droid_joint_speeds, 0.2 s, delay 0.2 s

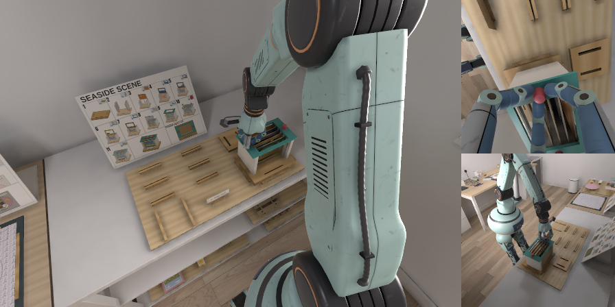R joints 17 25 112 6 36 24, 440 -131 168, 4 2 -100, 70 -72 2, 17, tips 0 -15 145, 16 10 146, -13 8 145. Torso joints 311. Base. Head -30 52. Camera 34 173 756, 53 -30 -79, -50 -87 0

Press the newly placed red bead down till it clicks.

[-0.03, -0.04, -0.16, -0.10, 0.30, 0.11, 0.83, 0.000, -0.014, 0.005, 0.000, 0.000, 0.000, -0.013, 0.004, 0.005, 0.000, 0.000, 0.000, 0.00, 0.00, 0.00]
